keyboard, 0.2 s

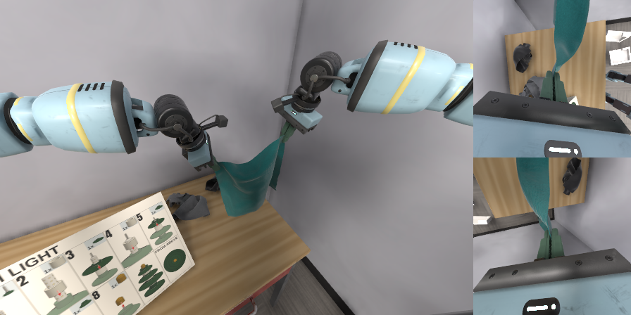R 155 237 460, -15 94 31, -56 -34 75, 2. L -65 300 390, 33 89 33, 22 27 -94, 2. Base. Head -6 34. Camera 1453, 0 57 82, 100 0 0

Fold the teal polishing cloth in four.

R> d6 f24 w11 e5 j4 x2 L> a5 f6 w12 i2 q2 j5 x2
